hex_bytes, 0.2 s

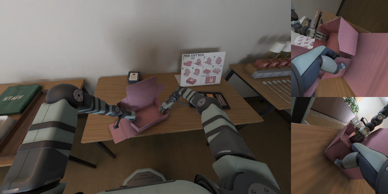R 149 686 433, -8 100 -5, -89 -9 -45, 6, tips 14 38 102, 18 55 104, 3 56 104, -10 58 101. L -103 684 364, -7 98 19, -98 -4 -19, 0, tips 12 -30 103, 17 -43 104, 4 -41 104, -10 -45 100. Base. Camera 1517, 0 76 65, 100 0 0

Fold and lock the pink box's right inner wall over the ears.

7FC800802800800800FFF7FC7FF80C8008008008007F080A80080080080780F7ED8148B672BFFF7F98107FD7FD7F38008027F2801800800800800800800
